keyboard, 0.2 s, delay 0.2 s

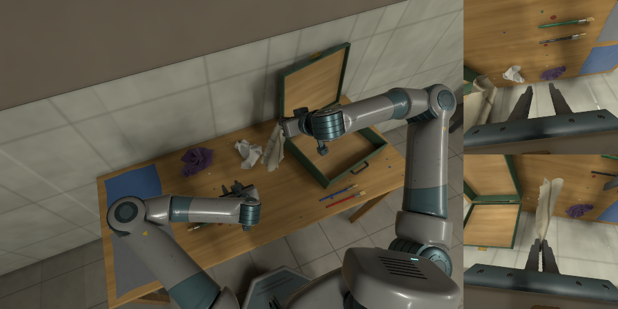R 156 672 566, -25 71 66, -93 0 -36, 8. L -41 898 426, -25 71 66, -93 0 -36, 44. Base. Camera 1168, -3 84 54, 100 4 0

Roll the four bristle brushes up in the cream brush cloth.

R> f59 w1 x2
